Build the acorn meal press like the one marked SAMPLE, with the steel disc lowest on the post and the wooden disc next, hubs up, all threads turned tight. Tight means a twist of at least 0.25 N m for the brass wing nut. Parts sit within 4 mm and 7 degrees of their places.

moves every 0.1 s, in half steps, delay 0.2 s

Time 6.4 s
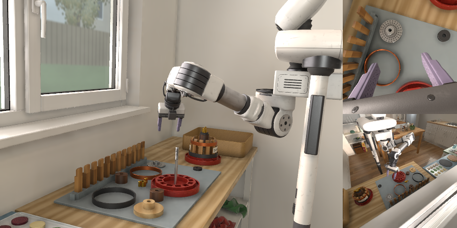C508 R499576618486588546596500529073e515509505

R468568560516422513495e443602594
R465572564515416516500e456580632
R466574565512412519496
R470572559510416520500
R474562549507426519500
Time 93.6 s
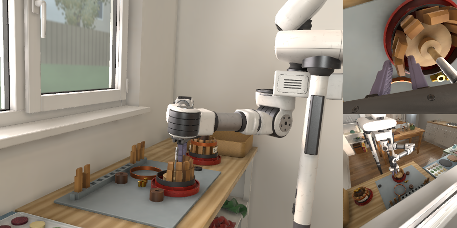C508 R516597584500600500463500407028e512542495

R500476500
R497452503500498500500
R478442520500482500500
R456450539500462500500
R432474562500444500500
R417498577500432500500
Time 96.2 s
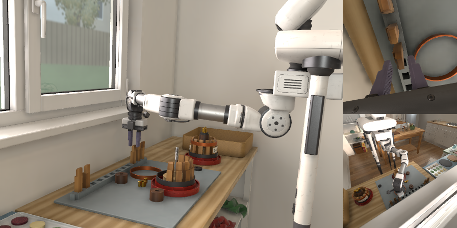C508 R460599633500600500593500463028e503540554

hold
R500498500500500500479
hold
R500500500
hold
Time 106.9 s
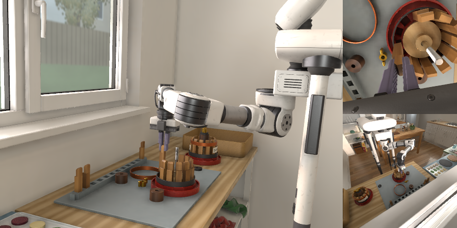C508 R497586576500600500593500464011e517531488

R498538501
R500536500
R500532500
R500528500
R500518500
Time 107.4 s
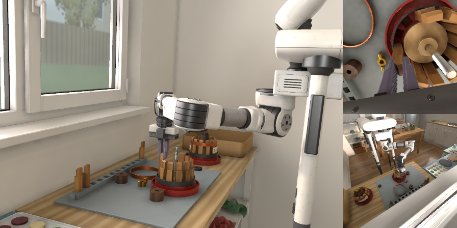C508 R496595576500600500593500463011e516536488

hold
hold
R500500500499500498517
hold
hold
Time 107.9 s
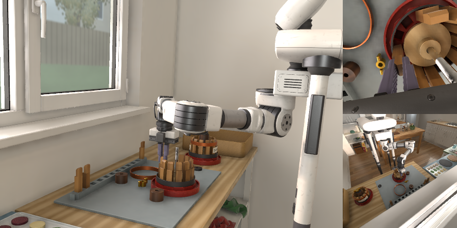C508 R496597576500600500593500463011e516537488

hold
hold
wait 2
R500472500e502494495
R492444497
R458442482
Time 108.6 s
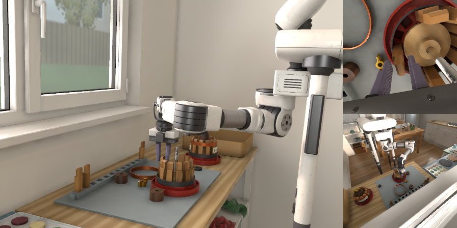C508 R496597576500600500593500463028e516536488

R420456468
R391482455
R379502452
R377512451
R374514449
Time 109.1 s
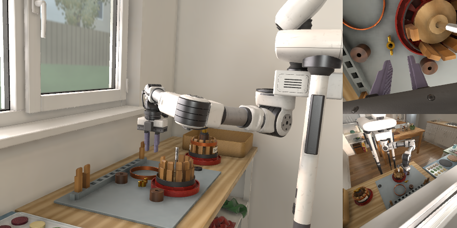C508 R478586568501600500593499463028e516533488

R374514449
R374514449
R377514451
R382514453
R405512463
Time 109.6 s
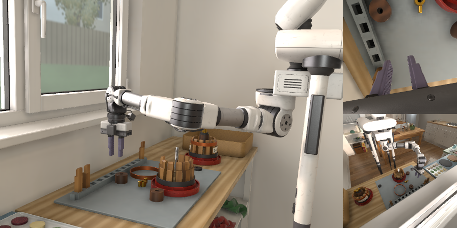C508 R445589555501600500593499463028e511536497

R434508475
R465504488
hold
R498502501499500503500
R500500500
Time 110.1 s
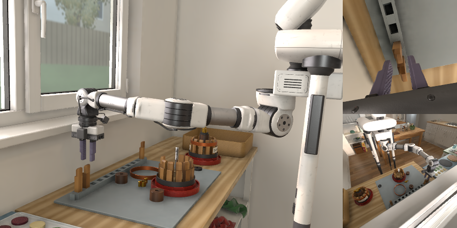C508 R427591547501600500593499463028e507537507

hold
R500504500
R501522502
R501542502500498500493
R500548500
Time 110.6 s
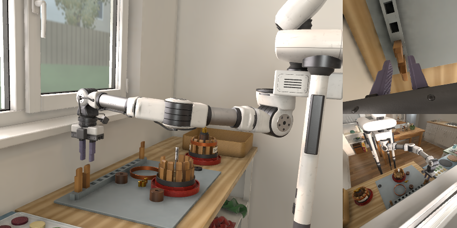C508 R427592547500600500593500463028e507538506

R500540500
R500524500
hold
hold
R500498500500500500479
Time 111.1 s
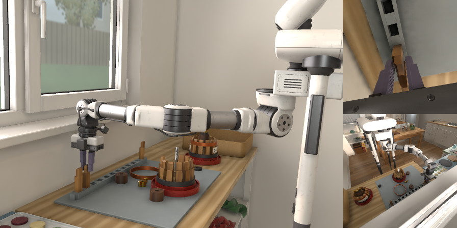C508 R427602547500600500593500464021e507542506

hold
hold
hold
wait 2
R500476500
R503448501
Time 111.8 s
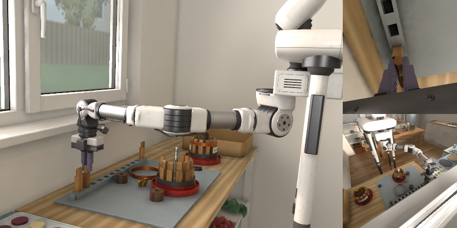C508 R427601547500600500593500464011e507542506

R511418506500504500500
R527406513500510500500
R561422527500522500500
R592450541502534499500
R607466547502540499500e525492449
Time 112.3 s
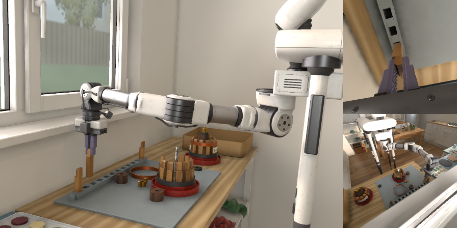C508 R434583551500600500590500456011e509532502

R610468548499542498500e521492461
R609468551499542498500
R609468551501540497500
R611468550501540497500
R611468550501540497500
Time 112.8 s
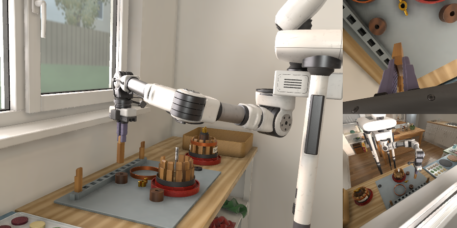C508 R462573564499600500568501426011e515528492

R611468550499542498500
R609468551499542498500e509456505
R609468551501540497500e507448512
R609474551501540497500
R599506547502536499500
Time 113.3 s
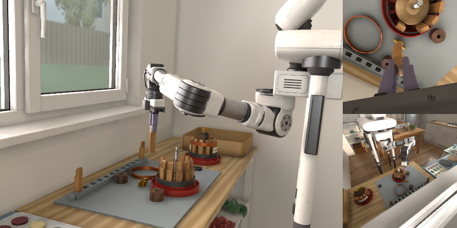C508 R491565577500600500536500407011e517520492

R580544539499530498500
R548580522499518498500
R517596510
R503584503502502499500
R500560500
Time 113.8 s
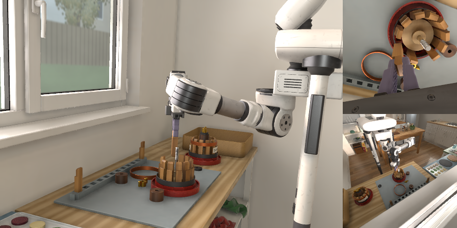C508 R508578585500600499515499401011e513525496

R500530500
R500510500
hold
hold
R498516501
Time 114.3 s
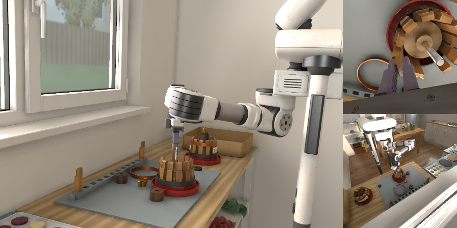C508 R508586585500600500515500401011e513529495

R498534501
R498540501500502500500
R500536500
R500532500
R500528500
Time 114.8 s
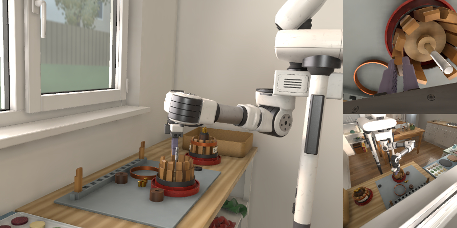C508 R508594585501600500514500401011e512533495

R500518500
hold
hold
R500500500500500500517
hold
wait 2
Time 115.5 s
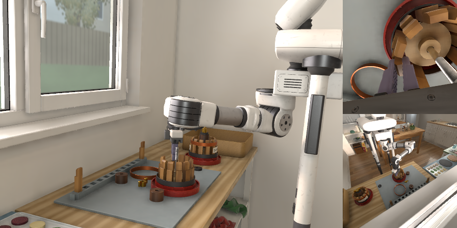C508 R508597585500600500514500401011e512534495

hold
hold
hold
hold
hold
R500474500
